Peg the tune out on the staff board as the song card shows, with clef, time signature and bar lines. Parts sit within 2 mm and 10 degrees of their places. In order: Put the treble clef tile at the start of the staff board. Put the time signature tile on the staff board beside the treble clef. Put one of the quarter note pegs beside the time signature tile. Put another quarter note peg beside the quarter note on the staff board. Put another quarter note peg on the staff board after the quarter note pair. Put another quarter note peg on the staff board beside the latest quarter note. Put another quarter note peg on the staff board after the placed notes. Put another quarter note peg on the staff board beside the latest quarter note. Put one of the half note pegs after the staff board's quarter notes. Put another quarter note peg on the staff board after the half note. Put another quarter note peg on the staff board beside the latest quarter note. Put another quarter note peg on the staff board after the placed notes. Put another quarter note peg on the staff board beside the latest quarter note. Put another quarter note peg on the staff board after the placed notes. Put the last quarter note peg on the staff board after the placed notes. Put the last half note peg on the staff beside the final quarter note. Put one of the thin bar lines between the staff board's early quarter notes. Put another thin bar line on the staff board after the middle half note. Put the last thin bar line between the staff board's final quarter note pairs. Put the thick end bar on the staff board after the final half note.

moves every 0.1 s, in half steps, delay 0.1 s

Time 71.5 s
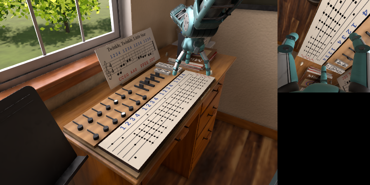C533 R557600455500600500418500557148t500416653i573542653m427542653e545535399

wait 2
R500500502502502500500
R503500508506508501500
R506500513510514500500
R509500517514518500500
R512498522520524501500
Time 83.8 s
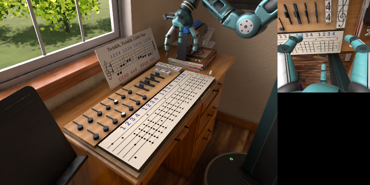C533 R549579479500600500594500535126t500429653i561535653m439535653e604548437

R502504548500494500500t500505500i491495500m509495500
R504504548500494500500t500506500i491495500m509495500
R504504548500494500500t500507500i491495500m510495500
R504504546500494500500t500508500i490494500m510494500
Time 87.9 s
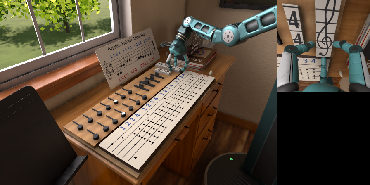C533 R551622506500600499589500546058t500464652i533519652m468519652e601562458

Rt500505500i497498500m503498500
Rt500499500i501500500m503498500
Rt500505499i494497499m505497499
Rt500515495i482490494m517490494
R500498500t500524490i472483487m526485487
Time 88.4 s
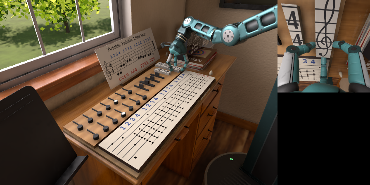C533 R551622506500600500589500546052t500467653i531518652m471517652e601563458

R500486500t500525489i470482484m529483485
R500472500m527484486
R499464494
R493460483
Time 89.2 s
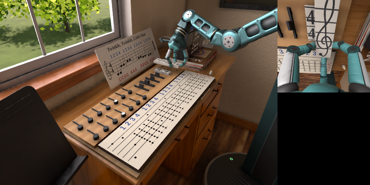C533 R548612497500600500589500546048t500468652i529517652m473515651e601567454

R463498397
R461498397
R461500397500500500500
R461500397i471482485
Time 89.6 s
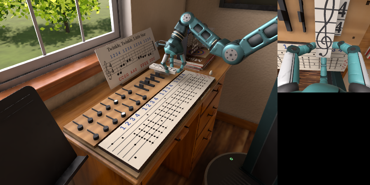C533 R539611474500600500589500546048t500468652i529517652m473515651e598578438

R463500397i471482485
R463500397500502502500i471482485
R461500399i471482485
R461500397i471481485m526485487
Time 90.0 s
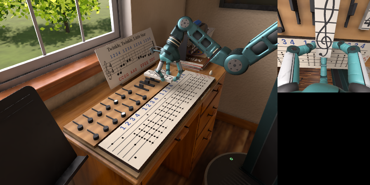C533 R532612455500600501589500545048t500468652i529517652m473515651e597581430

R461498397i471481485
R463498397i471481485
R463500399i472481485
R463500399i472481485
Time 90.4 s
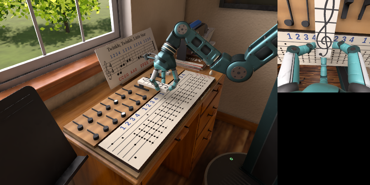C533 R523612432500600501589500545048t500468652i529517652m473515651e593584417

R461498399i472481485
R461498397i472481485
R461500397i472481485
R461500399i472481485
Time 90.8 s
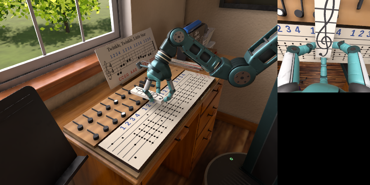C533 R516612414500600501589500545048t500468652i529517652m473515651e590583410

R463498399i472481485
R463498397i472481485
R463498397i472480485
R461498397i472480485
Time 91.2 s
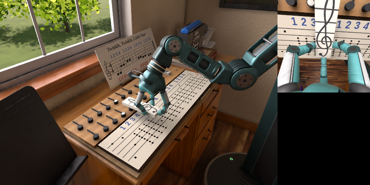C533 R507612390500600501589499545048t500468652i529517652m473515651e584580398

R461498399i472480485
R461500399i472480485
R461498397i472480485
R463500399i472480484
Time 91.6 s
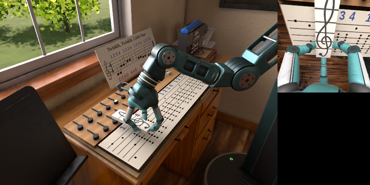C533 R499612369500600501589499545048t500468652i529517652m473515651e577573388

R467504410500502502500i472480484
R474512427i472480484
R482518450i472480484
R490522473i472480484
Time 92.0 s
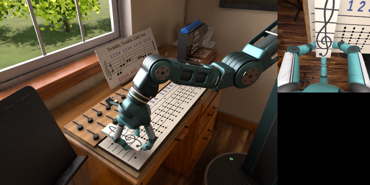C533 R494614353500600501590499544048t500468652i529517652m473515651e572565379

R496520490i472479484
R500514498i473479484
R500508500i473479484
R500504500i473479484
